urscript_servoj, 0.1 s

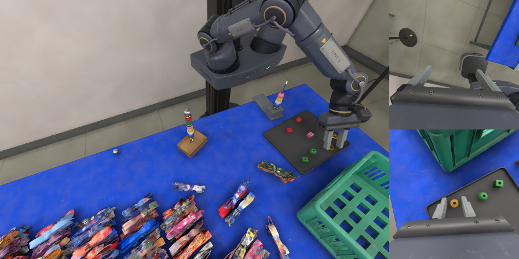R joints -15 62 4 77 -69 44 -89, 643 -82 27, 45 -22 -87, -43 -90 0, 36. L joints 11 7 -3 79 -19 89 -14, 406 400 323, 0 0 -100, 0 -100 0, 110. Torso joints 537. Base. Camera 698 -641 607, -54 25 -80, 51 86 -8
servoj([-0.2689, 1.0755, 0.0617, 1.3444, -1.2040, 0.7737, -1.5576]) # right
rq_move(173) # right
servoj([0.1858, 0.1246, -0.0493, 1.3714, -0.3331, 1.5619, -0.2456]) # left
rq_move(0) # left
set_torso([0.537])
set_base([0.000, 0.000, 0.0000])

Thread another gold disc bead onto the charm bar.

servoj([-0.2690, 1.0832, 0.0564, 1.3451, -1.2105, 0.7655, -1.5478]) # right
